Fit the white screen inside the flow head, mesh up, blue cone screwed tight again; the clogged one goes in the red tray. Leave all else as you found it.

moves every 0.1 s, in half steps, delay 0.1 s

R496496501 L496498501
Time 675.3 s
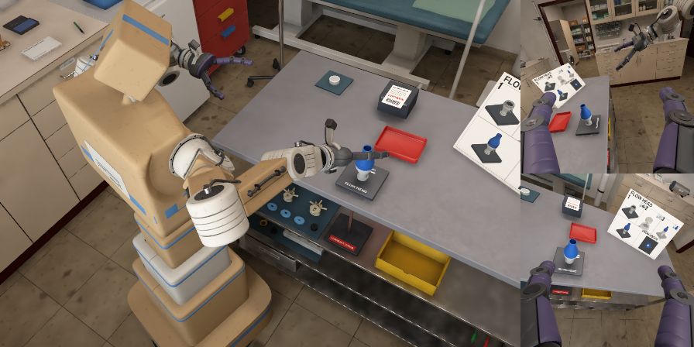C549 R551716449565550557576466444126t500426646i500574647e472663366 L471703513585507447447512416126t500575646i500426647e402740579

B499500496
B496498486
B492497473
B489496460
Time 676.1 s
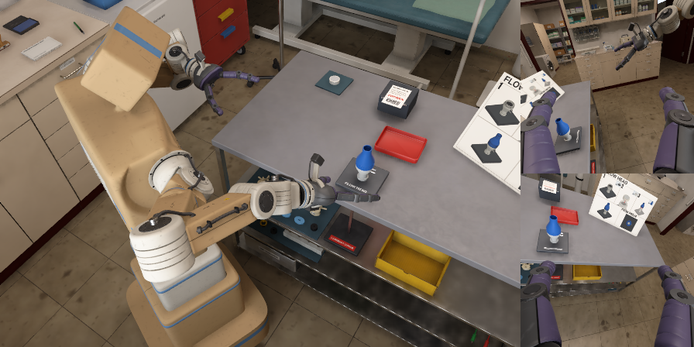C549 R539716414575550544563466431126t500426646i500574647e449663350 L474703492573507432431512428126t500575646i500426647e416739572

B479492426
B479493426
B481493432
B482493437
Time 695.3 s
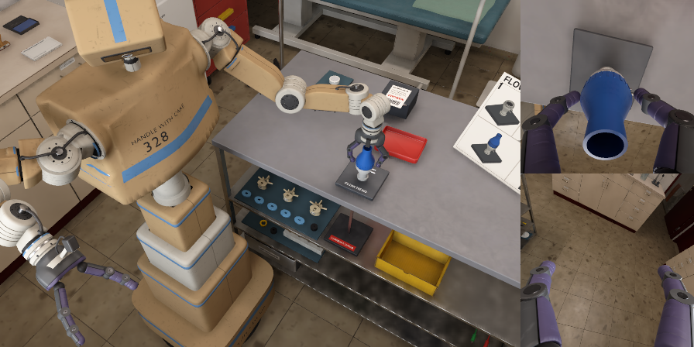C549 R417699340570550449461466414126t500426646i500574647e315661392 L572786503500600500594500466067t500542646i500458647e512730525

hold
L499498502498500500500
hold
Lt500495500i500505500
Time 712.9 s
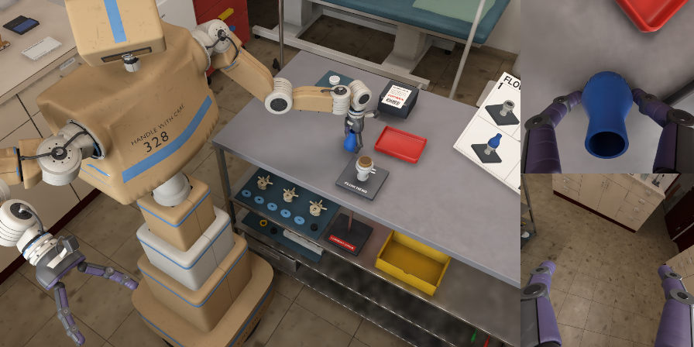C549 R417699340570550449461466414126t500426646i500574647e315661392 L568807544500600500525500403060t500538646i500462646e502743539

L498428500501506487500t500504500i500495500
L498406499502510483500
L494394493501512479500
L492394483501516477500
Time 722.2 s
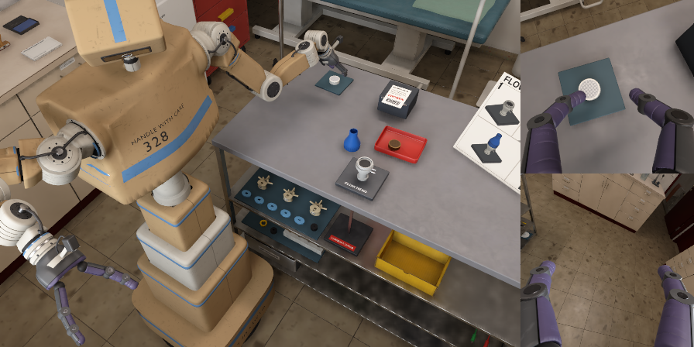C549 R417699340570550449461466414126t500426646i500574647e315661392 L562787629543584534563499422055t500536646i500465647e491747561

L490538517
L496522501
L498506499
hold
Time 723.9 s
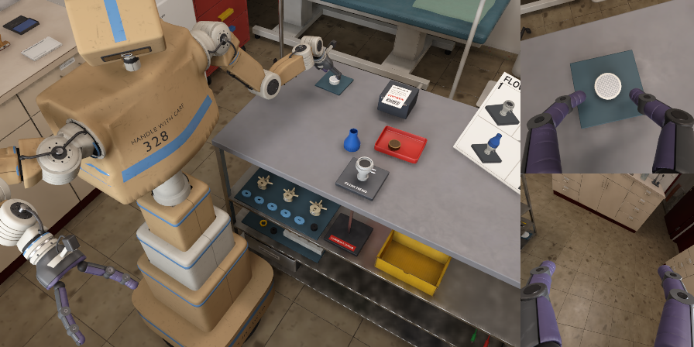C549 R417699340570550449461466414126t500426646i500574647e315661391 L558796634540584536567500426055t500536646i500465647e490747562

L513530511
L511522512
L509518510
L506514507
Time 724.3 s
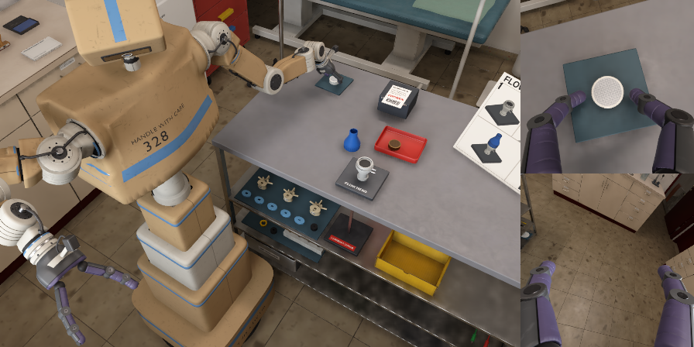C549 R417699340570550449461466414126t500426646i500574647e315661392 L561803636540584536567500426055t500536646i500465647e492745564

L503508503500502498500
hold
L498498500500500500500
hold
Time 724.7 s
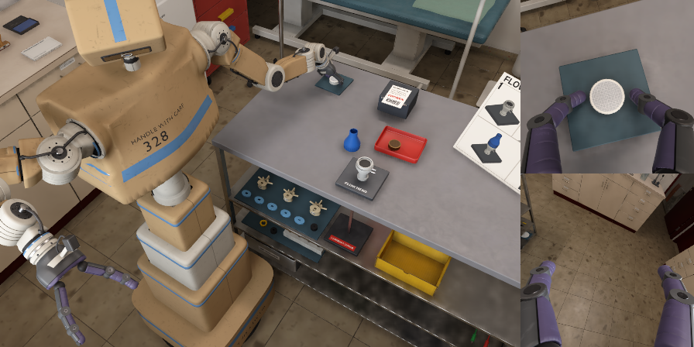C549 R417699340570550449461466414126t500426646i500574647e315661392 L562805637541584536566500425055t500536646i500465647e494743566

hold
Lt500495500i500505500
hold
Lt500495500i500505500
Lt500495500i500505500
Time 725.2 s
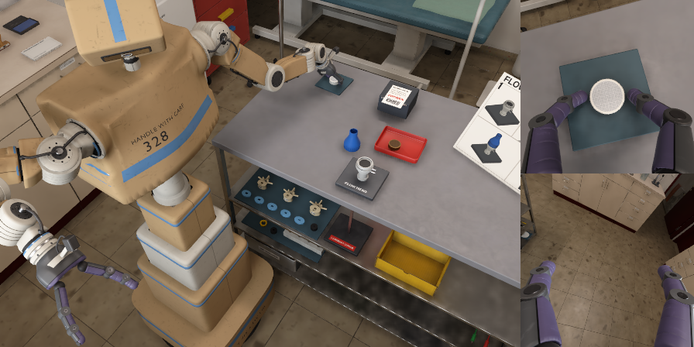C549 R417699340570550449461466414126t500426646i500574647e315661391 L562805637541584536567500425048t500533646i500468647e494743566

Lt500495500i500505500
Lt500495500i500505500
Lt500499500i500501500
Lt500495499i500507498
Lt500491497i500514496
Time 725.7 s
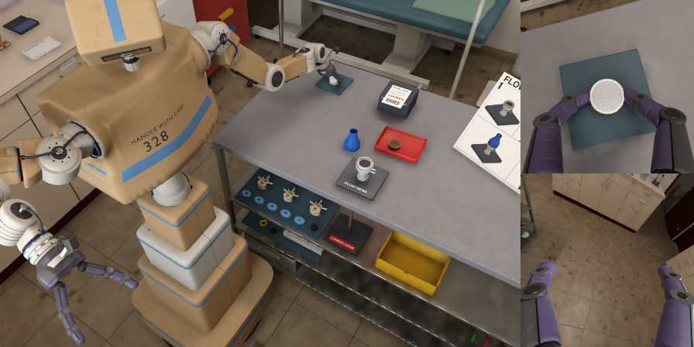C549 R417699340570550449461466414126t500426646i500574647e315661391 L562805637541584536567500425038t500528646i500473647e494743566

Lt500488497i500517495
L498492500t500489497
L498474500t500489497i500517495
L498452499
L498424499
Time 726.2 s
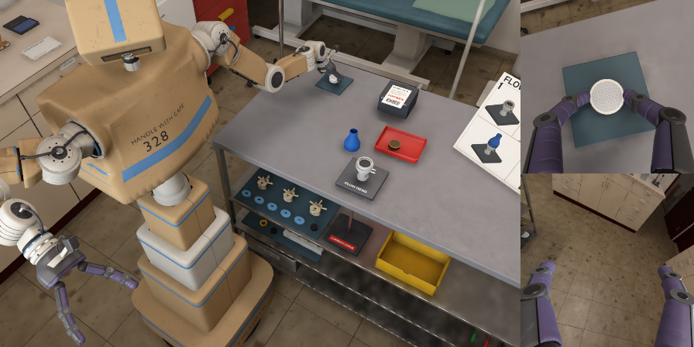C549 R417699340570550449461466414126t500426646i500574647e315661391 L562802637541584536567500425037t500527646i500473646e493743565

L499402496
L500398482500504500500
L498402459500508500500
L499428428498512500500
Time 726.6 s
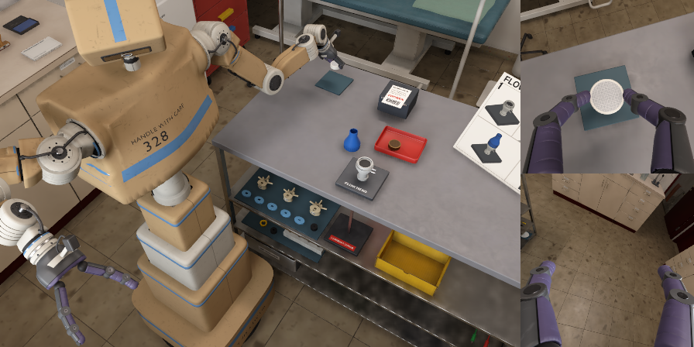C549 R417699340570550448461466414126t500426646i500574647e315661391 L562781633542584536565500424037t500527646i500473646e493744564

L499458405498516500500
L498478393498518500500
L498494391498520500500
L498500391500522500500
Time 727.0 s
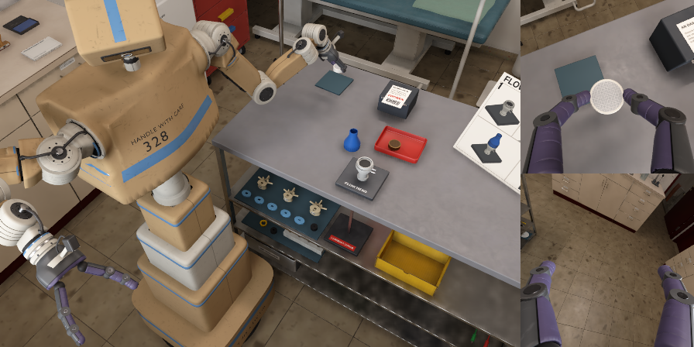C549 R417699340570550449461466414126t500426646i500574647e315661391 L562773612545584530556500417037t500527646i500473646e486750560

L499500389500524500500
L500500391498524500500
L499500389498526500500
L498500391498528500500
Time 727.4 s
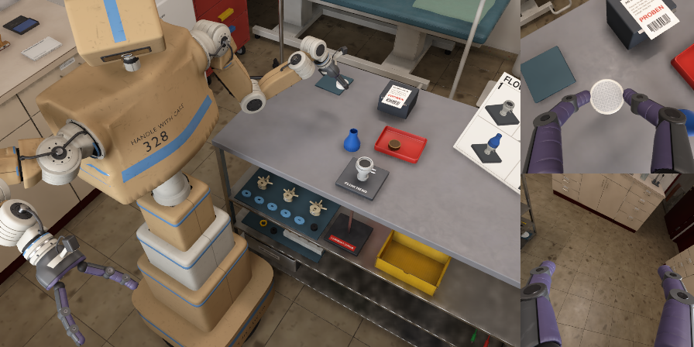C549 R417699340570550449461466414126t500426646i500574647e315661391 L562774588550584523541500409037t500527646i500473646e478755555

L498500389498528500500
L500500391498528500500e483510473
L499500389498530500500e487508470
L500498391498530500500e493506471
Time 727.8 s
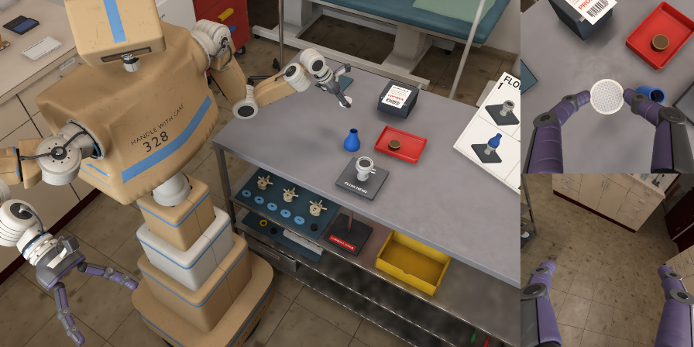C549 R417699340570550449461466414126t500426646i500574647e315661391 L562774563553584512521500402037t500527646i500473646e473757551

L500500391498530500500
L500500391498530500500
L499498389498532500500
L500498391498532500500
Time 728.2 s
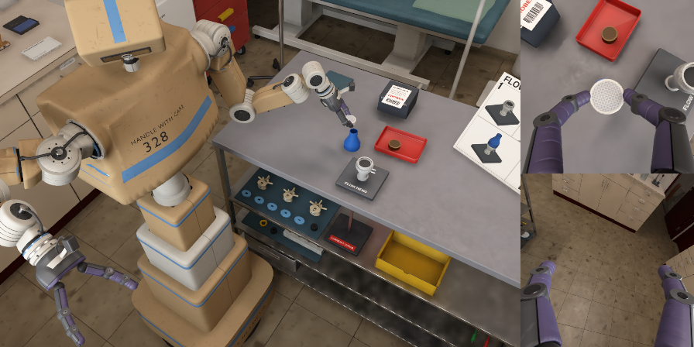C549 R417699340570550449461466414126t500426646i500574647e315661392 L562774539554584500499501400037t500527646i500473646e472758546

L500498393498530499500
L500500399500528498500
L499500405500526500500
L498498426498520500500
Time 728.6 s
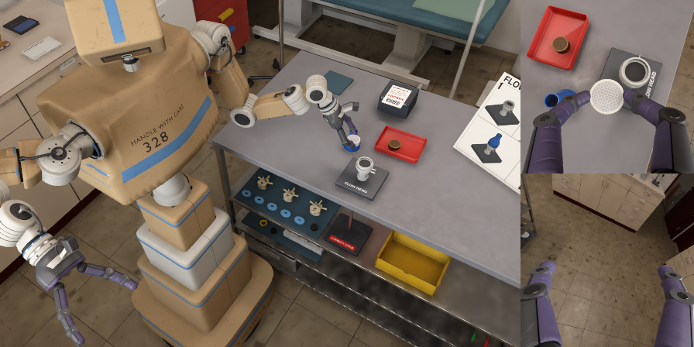C549 R417699340570550449461466414126t500426646i500574647e315661392 L562775515553584489477501403037t500527646i500473646e474757541

L500498451498514500500
L500498475
hold
L499498504498500499500
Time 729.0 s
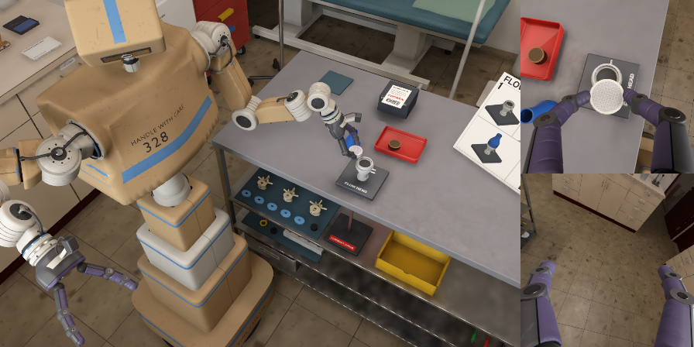C549 R417699340570550449461466414126t500426646i500574647e315661392 L562775505551584484469501405037t500527646i500473646e477757536

L499498504
hold
hold
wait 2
L499500506
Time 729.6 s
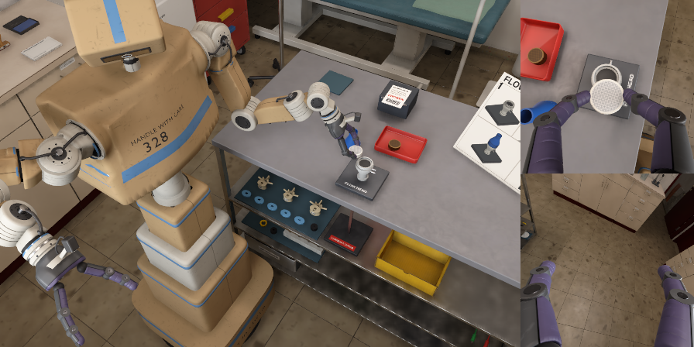C549 R417699340570550449461466414126t500426646i500574647e315661392 L562775505552584483469500405037t500527646i500473646e476757536

hold
hold
hold
L512502497
L523508494
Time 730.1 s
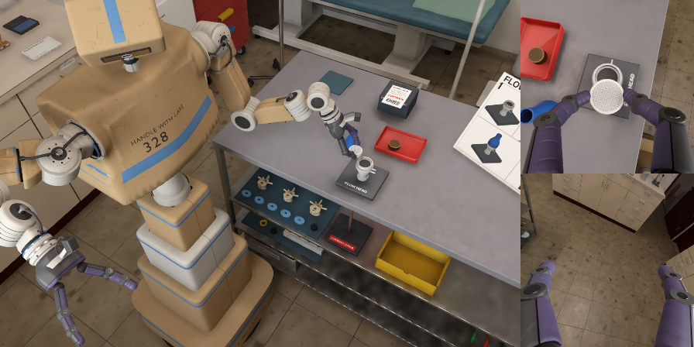C549 R417699340570550449461466414126t500426646i500574647e315661392 L562775506552584483469500405037t500527646i500473646e476757536

L529516493
L531520492500500500500
L523520494
L512518497
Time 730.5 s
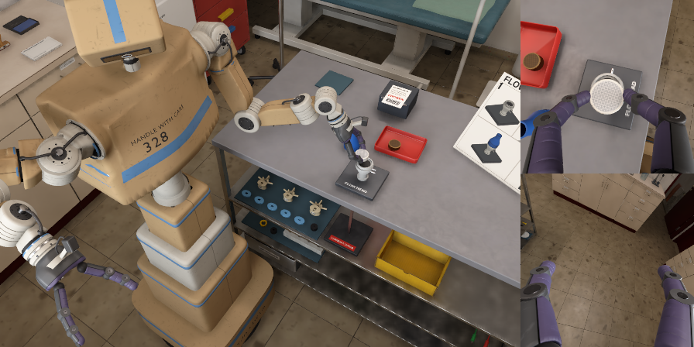C549 R417699340570550449461466414126t500426646i500574647e315661392 L568779504551584483469500405037t500527646i500473646e479755532

L504514501
L500510502
L499508502
L500508502
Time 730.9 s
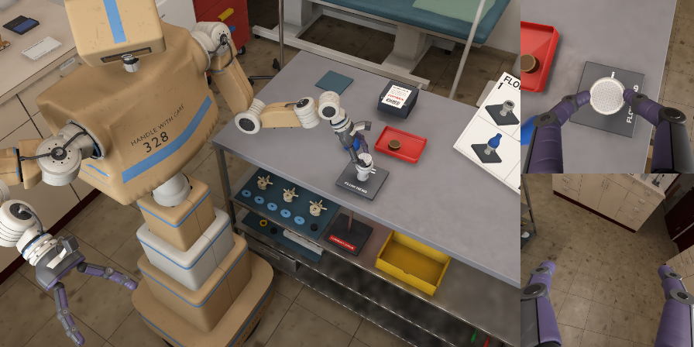C549 R417699340570550449461466414126t500426646i500574647e315661392 L570782503551584483469500405037t500527646i500473646e479755531

L500506502
L501502504
L503502503
L504502501
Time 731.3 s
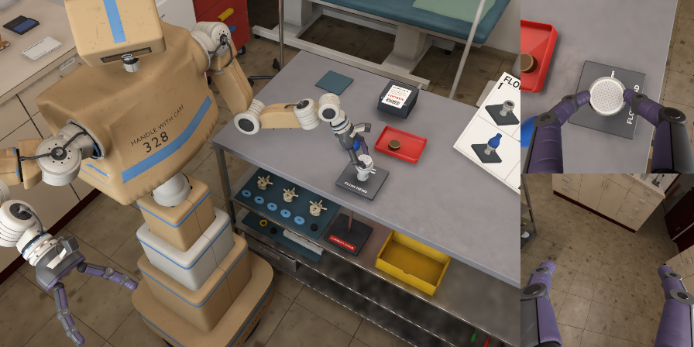C549 R417699340570550449461466414126t500426646i500574647e315661392 L570784503552584483469500405037t500527646i500473646e478755530

L504502501
L502502501
L499500502
L497500503
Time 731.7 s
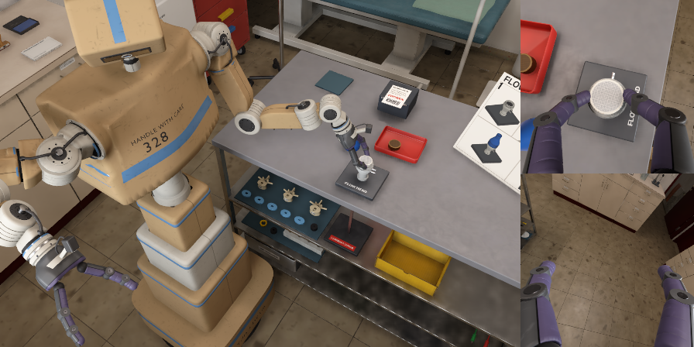C549 R417699340570550449461466414126t500426646i500574647e315661392 L571785503551584483469500405037t500527646i500473646e479755530

L499500502
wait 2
Lt500494498i500509498
L499500502500498500500t500501500i500501500
L499498502t500502500i500498500
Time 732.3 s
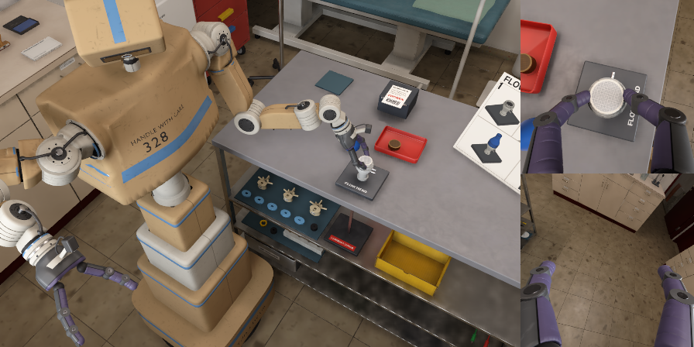C549 R417699340570550449461466414126t500426646i500574647e315661392 L571785503552584484470500405038t500527646i500473646e478755530

L499494504t500504500i500496500
L499478504498502500500t500510500i500489500
L500460508499500502500t500518500i500482500
L498452535500488508500t500514500i500485500
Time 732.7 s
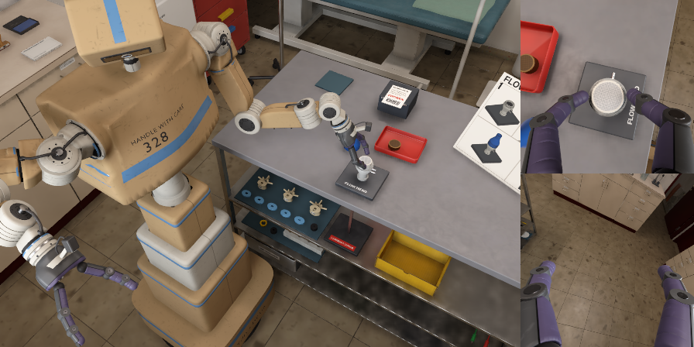C549 R417699340570550449461466414126t500426646i500574647e315661392 L571782503551584483470500405053t500535646i500466647e479755530

L498456568500478516500i500491500
L497472589499470523500
L496486602498464525500
L495498606498462525500
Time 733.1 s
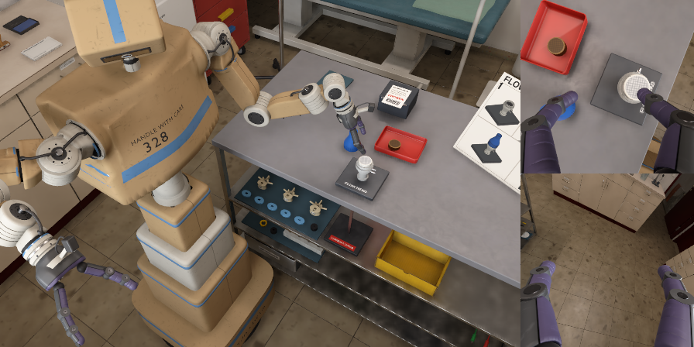C549 R417699340570550449461466414126t500426646i500574647e315661392 L570775518543590492487497401075t500546646i500454647e486753536

L495506606498462527500
L495516598499462529500
L497526579498466527500
L499534548499478521500
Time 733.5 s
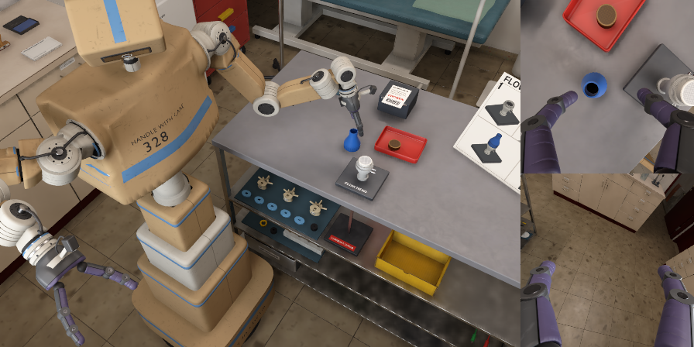C549 R417699340570550449461466414126t500426646i500574647e315661392 L569778540525597499517495401076t500546646i500454647e493749544

L500532518499490515500
L497518505
hold
L498498500500500500500
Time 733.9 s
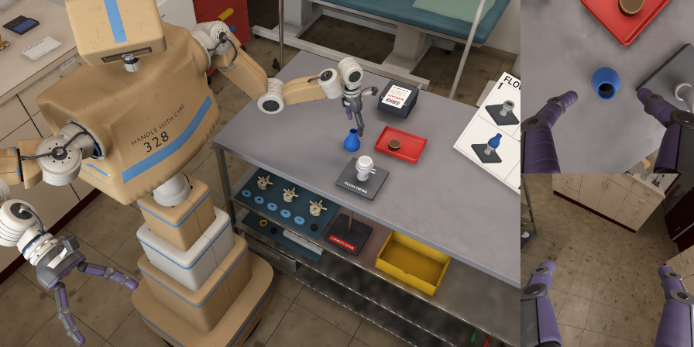C549 R417699340570550449461466414126t500426646i500574647e315661392 L568784544516599500524496403076t500546646i500454647e496747545

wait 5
L498498500
hold
hold
hold
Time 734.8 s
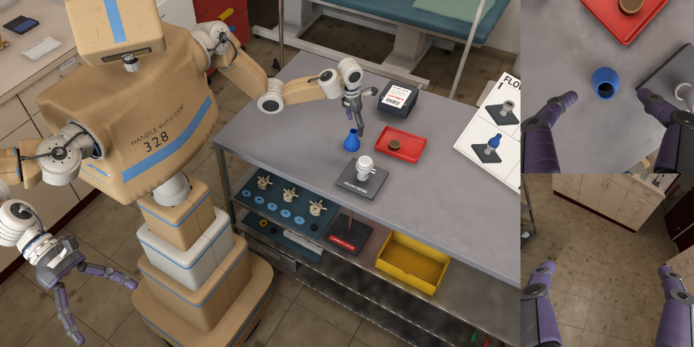C549 R417699340570550449461466414126t500426646i500574647e315661392 L568784544516599500524496403076t500546646i500454647e496747545

L498514500501500504500
L499534502500500510500
L500550502499500513500
L499560502499500515500
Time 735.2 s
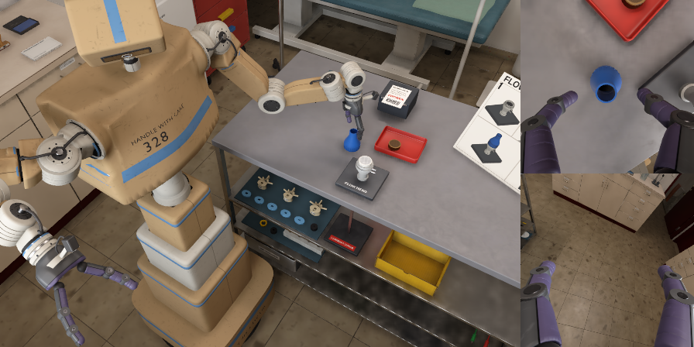C549 R417699340570550449461466414126t500426646i500574647e315661392 L568789544511599500525498403076t500546646i500454647e497746544

L499564502499500513500
L499558502500500508500
L498542500501500504500
L498526500500500502500
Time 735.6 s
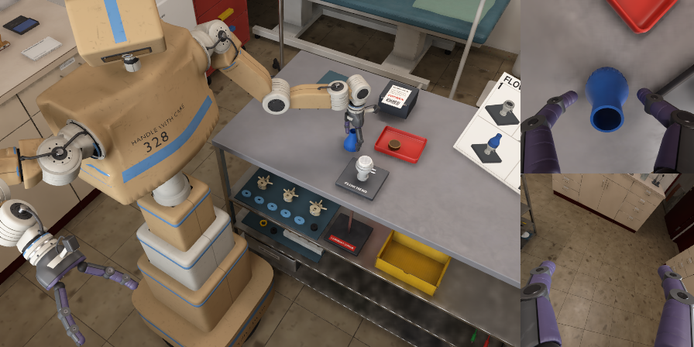C549 R417699340570550449461466414126t500426646i500574647e315661392 L568803544501600500525500403076t500546646i500454647e500744541

L499520502
L499518502500500502500
L498510500
hold
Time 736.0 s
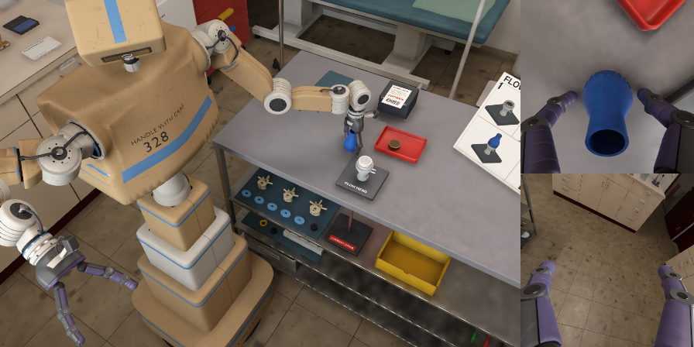C549 R417699340570550449461466414126t500426646i500574647e315661392 L568808544499600500525500403076t500546646i500454647e501743540

hold
Lt500495500i500505500
hold
Lt500495500i500505500
Lt500495500i500505500
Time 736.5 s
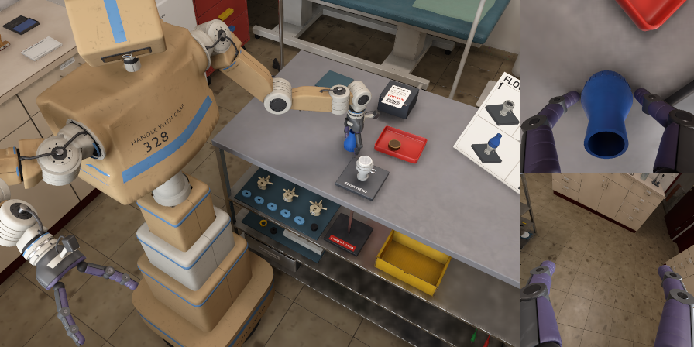C549 R417699340570550449461466414126t500426646i500574647e315661392 L568808544500600500525501403067t500542646i500458647e501743540

Lt500495500i500505500
Lt500495500i500505500
Lt500495500i500505500
Lt500495500i500505500
Li500506499
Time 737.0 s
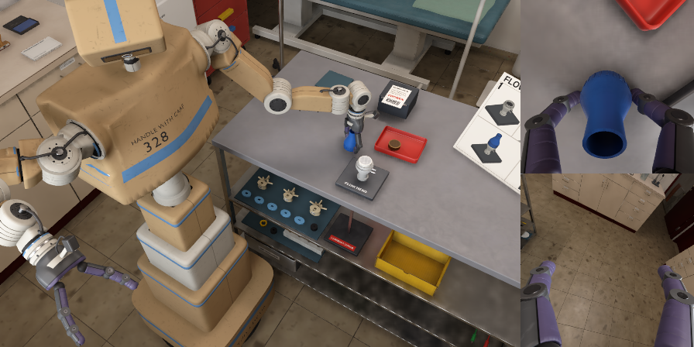C549 R417699340570550449461466414126t500426646i500574647e315661392 L568807544500600501525501403057t500535646i500462647e501743540

Lt500488497i500519496
Lt500480494i500532491
Lt500476493i500535489
L500494502500498498500t500476493i500536489
L500474502499486496500
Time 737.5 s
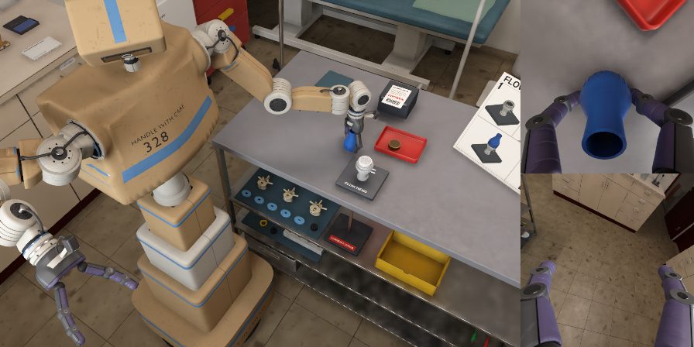C549 R417699340570550449461466414126t500426646i500574647e315661392 L568808544500600500525500403053t500533646i500464646e501743540

L499450502499472494500
L497424503498454492500
L498402499497440488500
L499392488495432489500
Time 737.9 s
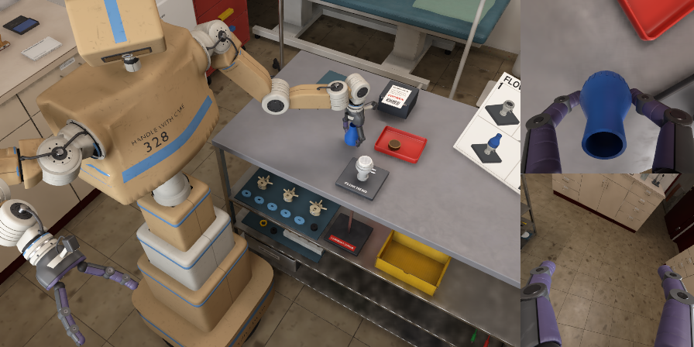C549 R417699340570550449461466414126t500426646i500574647e315661392 L568798544505600500544498410053t500533646i500464646e499745542

L500394473494430491500e517484527
L501416444490438494500e520482505
L504440417488444495500e518486473
L509468401493454504500e523482445
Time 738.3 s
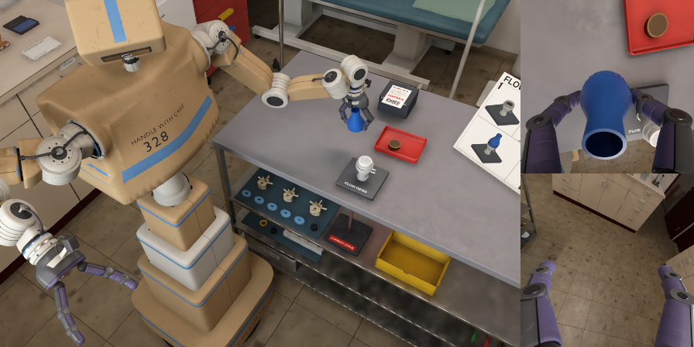C549 R417699340570550449461466414126t500426646i500574647e315661392 L568777537513599500581489442053t500533646i500464646e501743547

L511490392495460514500
L511506394496464517500
L509512403498466517500
L504512425499472511500
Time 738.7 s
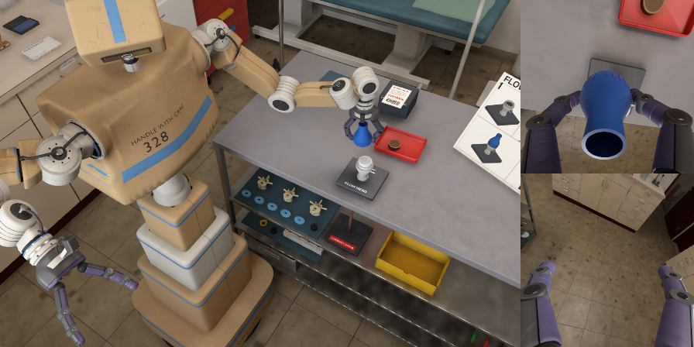C549 R417699340570550449461466414126t500426646i500574647e315661392 L571774514506600500596494471053t500533646i500464646e508736533

L502508450499482504500
L501504479500492500500
hold
hold
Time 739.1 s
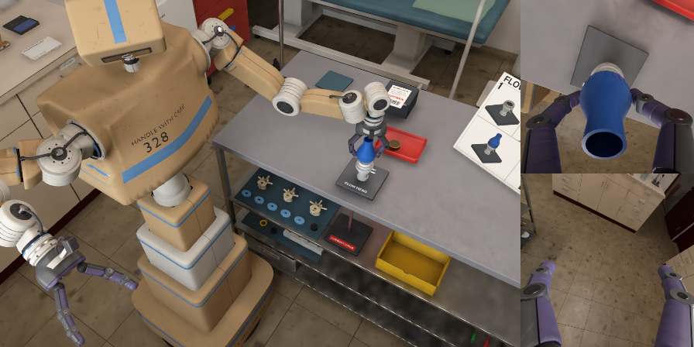C549 R417699340570550449461466414126t500426646i500574647e315661392 L572777502500600501599500486053t500533646i500464646e511730523

hold
hold
hold
L499508502
L499518502498500500500e501492487
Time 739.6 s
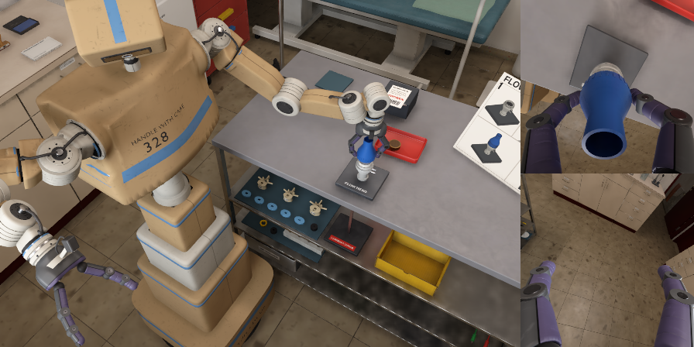C549 R417699340570550449461466414126t500426646i500574647e315661392 L572777502501600500599499486053t500533646i500464646e511730523

L500524502e502492485
L500522502e499496488
L499520502
L499516502
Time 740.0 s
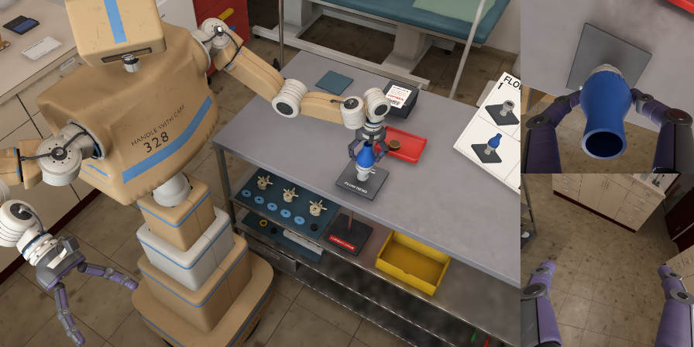C549 R417699340570550449461466414126t500426646i500574647e315661392 L572782502500600500599500486053t500533646i500464646e510730521

L499512502
L499508502500504500500e503492489
L499502502500522500500e504490491
L499502502500548500500
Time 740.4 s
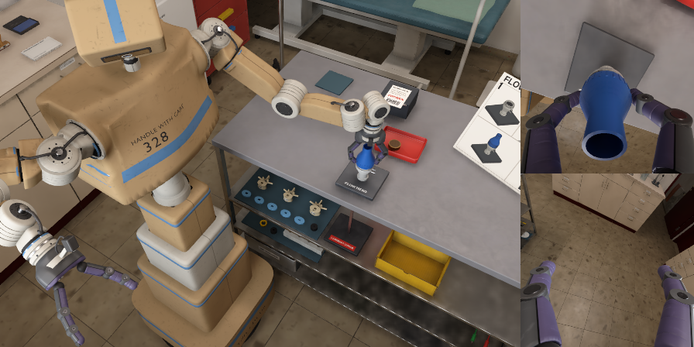C549 R417699340570550449461466414126t500426646i500574647e315661392 L572785502500600499599500483053t500533646i500464646e510729520

L498502500500578500500
L498502500500600500500
L499502502500610498500
L499502502500614498500
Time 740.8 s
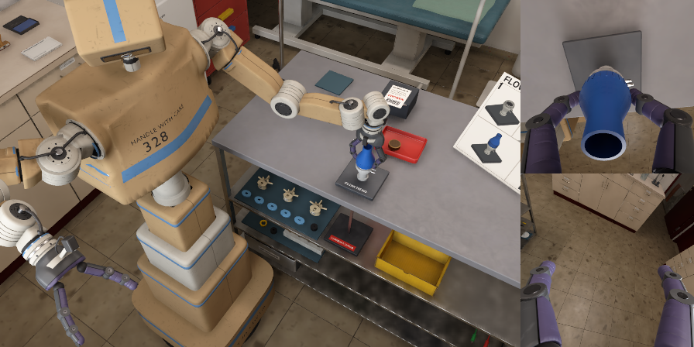C549 R417699340570550449461466414126t500426646i500574647e315661392 L572785502500600500570500429053t500533645i500464646e509731521

L499502502500610500500
L500502502498610500500
L500502502498614500500
L500502500498610499500
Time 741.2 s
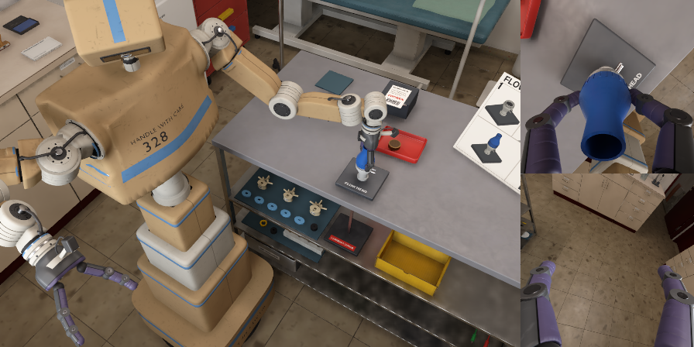C549 R417699340570550449461466414126t500426646i500574647e315661392 L571785502499600500494500400053t500533645i500464646e508733523

L500502500498610499500
L500502500500614500500
L500502500500612500500
L500502500498612500500
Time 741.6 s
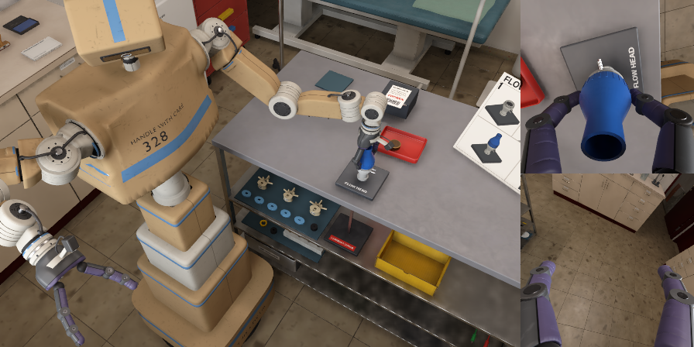C549 R417699340570550449461466414126t500426646i500574647e315661391 L571785503500600501422501437053t500533645i500464646e507734523

L500502500498612500500
L500502500498614500500
L500502500498614500500e518480506
L500502498500610500500
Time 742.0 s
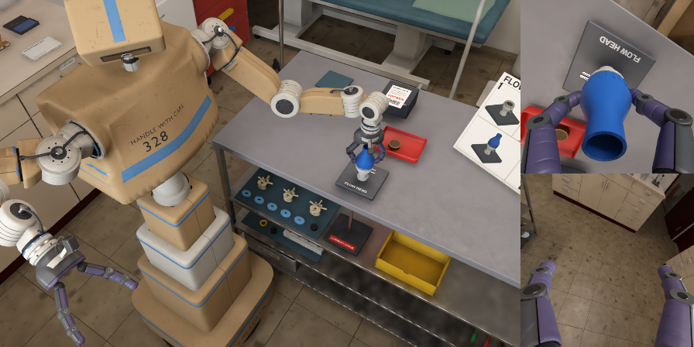C549 R417699340570550449461466414126t500426646i500574647e315661391 L571785503500600501401500516053t500533645i500464646e509733524

L500502498500612500500
L500502498499612502500
L498502499499614502500
L498502499499612502500
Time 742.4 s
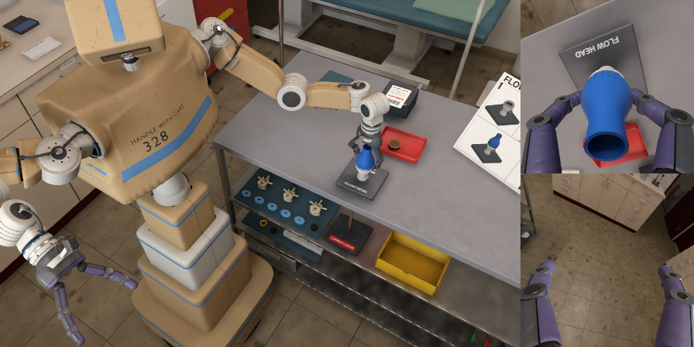C549 R417699340570550449461466414126t500426646i500574647e315661391 L572785503501600501446500584053t500534646i500465646e513728526

L498502499500610500500
L498502500500612500500
L498502500500612502500e516474508
L498500500500612502500
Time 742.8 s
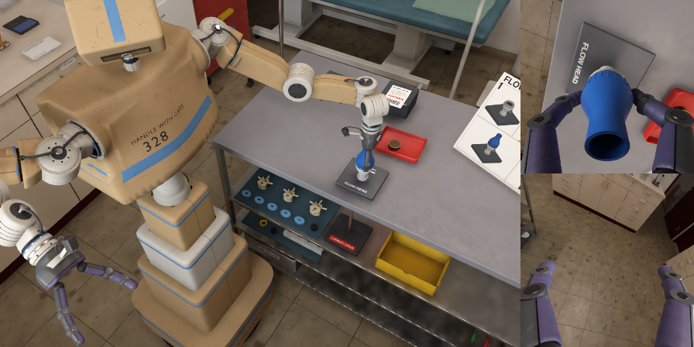C549 R417699340570550449461466414126t500426646i500574647e315661392 L572785503501600500527499596053t500534646i500465646e518721529

L498500500500610500500
L498502500500612500500
L498502500500610500500
L498500500500610500500
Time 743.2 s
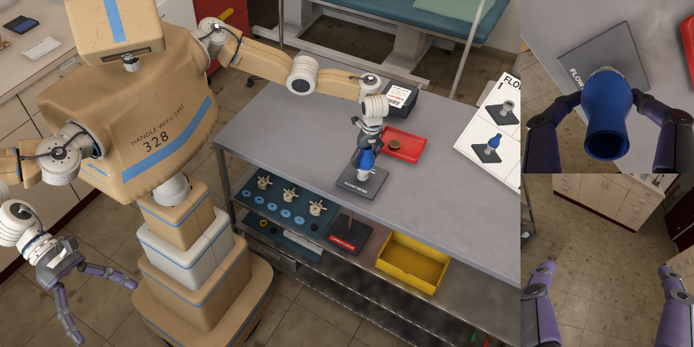C549 R417699340570550449461466414126t500426646i500574647e315661392 L572786503501600500589499546053t500534646i500465646e521716530

L498502500500614500500
L500502500500604500500
L500500502500568500500
hold
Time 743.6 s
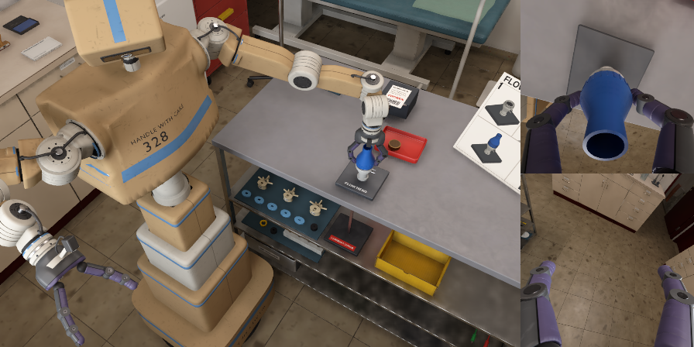C549 R417699340570550449461466414126t500426646i500574647e315661392 L572786502500600500596500470053t500534645i500465646e522711529

hold
hold
L499500502500498500500t500488498i500519497
L499500502500496500500t500501500i500501500
L499500502500490500500t500502500i500498500e496510501
